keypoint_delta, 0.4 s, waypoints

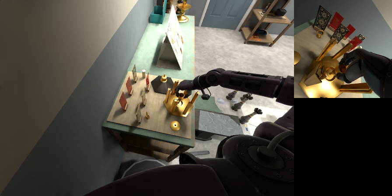R 184 522 364, 1 100 0, -89 1 46, 22, tips 12 21 104, 20 55 105, 4 56 105, -9 36 47, -18 35 43. Base. Head -18 56. Camera 624, 0 83 56, 100 0 0

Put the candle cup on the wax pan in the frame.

R502508499483501509509499495t504522493i498489496m500489496r500500500l501499500 B500500500 E501500
